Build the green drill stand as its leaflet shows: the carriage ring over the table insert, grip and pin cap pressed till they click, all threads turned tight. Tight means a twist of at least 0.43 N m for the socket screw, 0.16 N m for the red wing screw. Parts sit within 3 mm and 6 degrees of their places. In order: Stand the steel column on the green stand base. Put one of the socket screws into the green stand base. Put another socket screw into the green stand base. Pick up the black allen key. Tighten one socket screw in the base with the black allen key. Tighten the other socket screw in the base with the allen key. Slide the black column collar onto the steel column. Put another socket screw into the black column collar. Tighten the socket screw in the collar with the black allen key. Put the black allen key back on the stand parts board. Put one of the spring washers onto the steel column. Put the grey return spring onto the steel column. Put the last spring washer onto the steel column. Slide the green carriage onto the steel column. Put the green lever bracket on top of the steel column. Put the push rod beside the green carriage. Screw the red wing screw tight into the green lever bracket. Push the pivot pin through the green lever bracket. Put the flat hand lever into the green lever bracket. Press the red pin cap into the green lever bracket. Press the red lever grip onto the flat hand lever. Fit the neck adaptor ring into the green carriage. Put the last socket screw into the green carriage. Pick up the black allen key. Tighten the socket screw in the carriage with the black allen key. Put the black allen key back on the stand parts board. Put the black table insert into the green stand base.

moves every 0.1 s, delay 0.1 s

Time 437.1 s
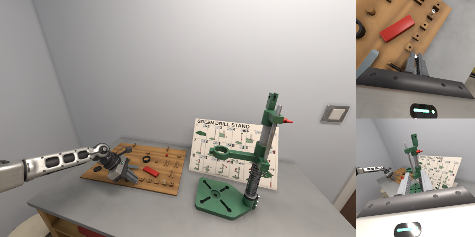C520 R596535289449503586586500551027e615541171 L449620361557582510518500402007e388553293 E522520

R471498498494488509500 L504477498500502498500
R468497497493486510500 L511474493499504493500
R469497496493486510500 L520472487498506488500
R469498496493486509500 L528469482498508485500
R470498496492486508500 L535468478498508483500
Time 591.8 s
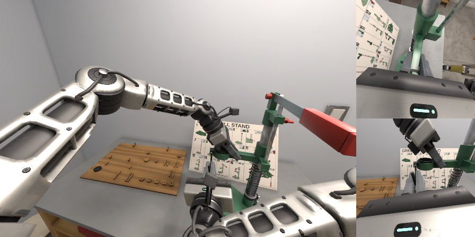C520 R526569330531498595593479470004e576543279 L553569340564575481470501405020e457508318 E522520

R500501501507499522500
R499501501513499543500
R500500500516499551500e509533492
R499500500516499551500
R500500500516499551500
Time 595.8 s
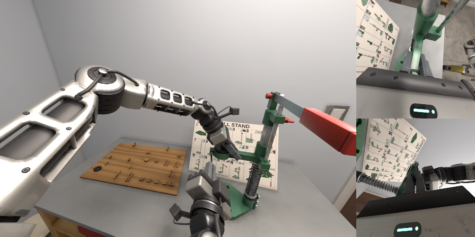C520 R525568329530498595428435522004e565603246 L553569340564575481470501405020e457508318 E522520

R499500500484501450500
R500500500484501449500e517480519
R500500500484501449500
R500500501484501450500e514477519
R499500501484501450500
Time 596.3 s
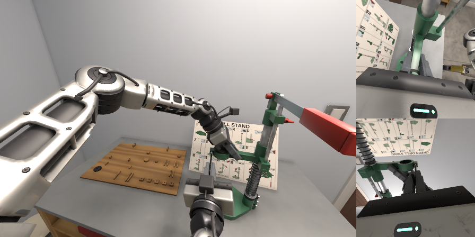C520 R525568329530498595408527530004e574593256 L553569340564575481470501405020e457508318 E522520

R500500500484501449500e511474519
R500500500484501450500
R500500501484501450500e507471518
R499500500484501450500
R499500500484501449500
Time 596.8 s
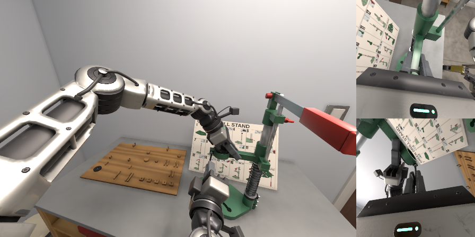C520 R525568329530498595481598508004e580576267 L553569340564575481470501405020e457508318 E522520

R500501500484501449500e502468516
R500500500484501450500
R500500500484501450500
R500500500484501450500e496465513
R500500500484501450500
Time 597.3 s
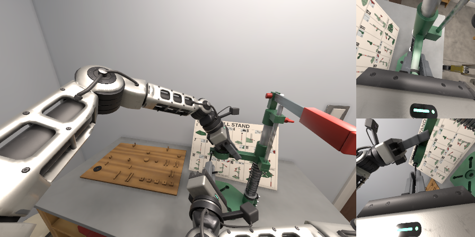C520 R525568329530498595561577483004e580562273 L553569340564575481470501405020e457508318 E522520

R501500500484501450500
R501500500484501450500
R500500500484501450500
R500500500484501450500e484462507 Le499500500
R500500500485501453500
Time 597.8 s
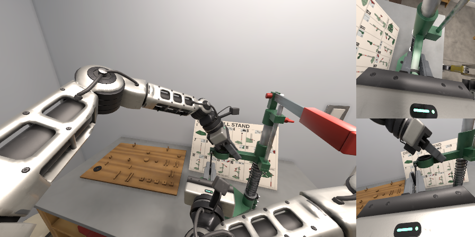C520 R525569329530498595593480471004e574539279 L553569340564575481470501405020e457508318 E522520

R501499503490501470500
R502500505497501491500
R502500504503500508500
R500501502506499519500
R500500502507499525500
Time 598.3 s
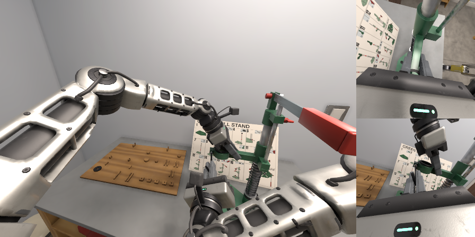C520 R526569330530497595584453472004e573536280 L553569340564575480469501405020e457508318 E522520

R500500501507500525500
R500500501505500516500
hold
hold
R500500500506499522500
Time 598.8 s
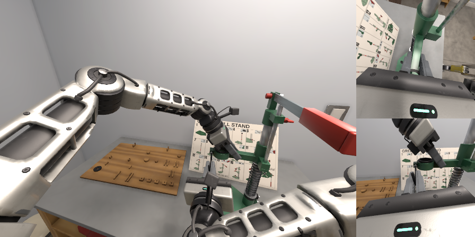C520 R526569330530498595593480470004e575541279 L553569340564575481470501405020e457508318 E522520

R500500501513499543500
R500501501516499551500
R499501501516499551500
R500500500516499551500e506534489
R500500500516499552500
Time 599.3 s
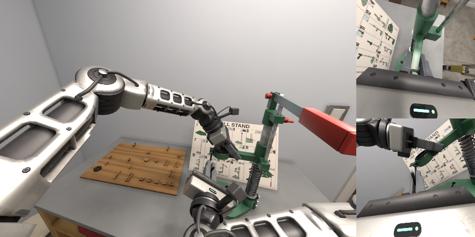C520 R526569330530498595583550475004e580556276 L553569340564574480470501405020e457508318 E522520

R500500500516499552500
R500500501516499551500e500533486
R500500501515499551500
R500500500515499551500e497530485
R500501500516499551500
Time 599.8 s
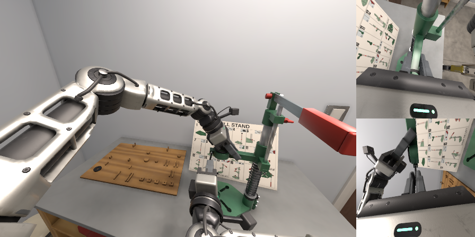C520 R525568331530498595504600501004e580574268 L553569340564574480470501405020e457508318 E522520

R500501500516499551500e493528483
R500500500516499551500
R500500500515499551500e489525483
R500500500515499551500
R500501500515499552500e487523482
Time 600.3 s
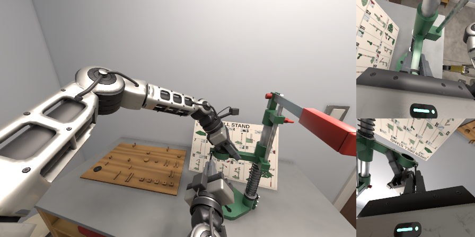C520 R526568331530498595422557526004e576589259 L553569340564574481470501405020e457508318 E522520

R500501500516499552500
R500501500516499551500e484520481
R500501500515499551500
R500501500515498551500e483517482
R500501500515498551500
